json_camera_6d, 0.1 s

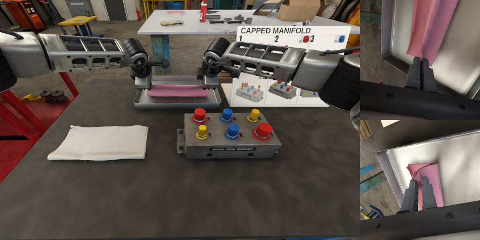R 108 -152 605, 0 20 98, 1 98 -20, 8. L -133 -150 604, -1 20 98, 0 98 -20, 3. Base. Head 0 45. Camera 382, 0 -71 -71
{"right": {"position": [0.108, -0.152, 0.605], "rotation": [1.000, -0.006, 0.005, 0.006, 0.980, -0.198], "gripper": 0.008}, "left": {"position": [-0.133, -0.150, 0.604], "rotation": [1.000, -0.002, 0.006, 0.003, 0.980, -0.197], "gripper": 0.003}, "base": [0.000, 0.000, 0.000], "head": [0.000, 0.784]}

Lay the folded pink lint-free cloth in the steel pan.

{"right": {"position": [0.108, -0.121, 0.608], "rotation": [1.000, -0.005, 0.005, 0.006, 0.971, -0.241], "gripper": 0.004}, "left": {"position": [-0.133, -0.120, 0.607], "rotation": [1.000, -0.001, 0.006, 0.003, 0.971, -0.240], "gripper": 0.005}, "base": [0.000, 0.000, 0.000], "head": [0.000, 0.784]}
